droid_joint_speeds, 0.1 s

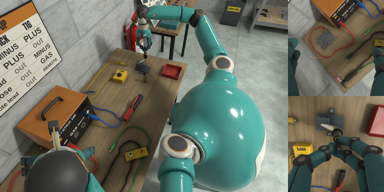R joints 117 77 -81 86 -74 96 15, 542 -313 183, 0 -1 -100, -94 -35 0, 0, tips 0 -6 144, 12 12 146, -12 0 143. L joints 106 139 -38 108 -51 95 -115, 298 446 423, 60 -10 -80, -55 -77 -31, 126, tips 0 75 145, 12 -74 147, -12 -74 147. Torso joints 425. Base. Camera 31 453 840, 36 -52 -78, -84 -54 -3

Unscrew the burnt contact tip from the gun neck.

[-0.14, 0.01, 0.21, 0.03, -0.06, 0.11, -2.13, 1.00, 0.000, 0.000, 0.000, 0.000, 0.000, 0.000, 0.000, 0.000, 0.000, 0.01, 0.01, -0.01, 0.00, 0.00, 0.00, -0.01, 0.00, 0.000, 0.000, 0.000, 0.000, 0.000, 0.000, 0.000, 0.000, 0.000, 0.000, 0.000, 0.000, 0.00]
